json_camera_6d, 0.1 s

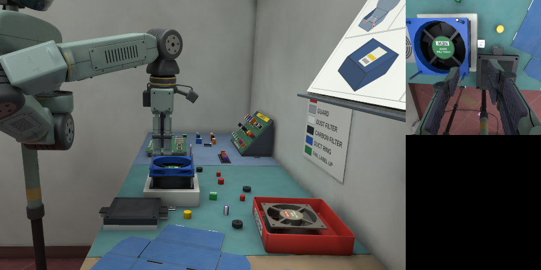R -101 24 799, -4 95 30, 7 30 -95, 43. Base. Camera 366, 3 -98 -21
{"arm": {"position": [-0.101, 0.024, 0.799], "rotation": [0.997, 0.017, 0.074, 0.065, 0.302, -0.951], "gripper": 0.043}, "base": [0.000, 0.000, 0.000]}

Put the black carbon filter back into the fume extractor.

{"arm": {"position": [-0.137, 0.039, 0.764], "rotation": [0.997, 0.017, 0.074, 0.065, 0.302, -0.951], "gripper": 0.083}, "base": [0.000, 0.000, 0.000]}
